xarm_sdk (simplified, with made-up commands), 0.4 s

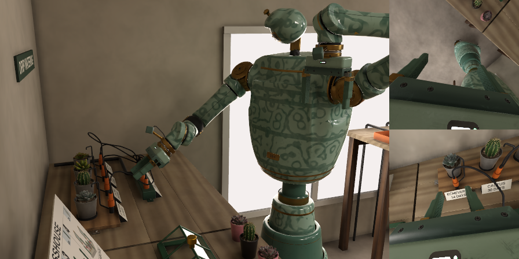R 629 -206 150, 75 -30 -60, -37 -93 0, 48. L 330 308 432, 0 0 -100, 1 -100 0, 110. Base. Camera 1240 855 613, -62 -75 -25, -77 64 -1
right.set_servo_cartesian([629.4, -205.6, 149.7, 179.8, -53.4, -21.4])
right.set_gripper_position(374)
left.set_servo_cartesian([330.1, 308.5, 431.5, 179.9, 0.2, 0.4])
left.set_gripper_position(850)
base.move(0.0, 0.0, 0.0)

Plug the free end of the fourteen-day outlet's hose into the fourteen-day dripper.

right.set_servo_cartesian([556.4, -177.2, 187.7, 179.3, -53.1, -21.4])
right.set_gripper_position(466)
left.set_servo_cartesian([329.9, 308.3, 431.4, 179.9, 0.1, 0.4])
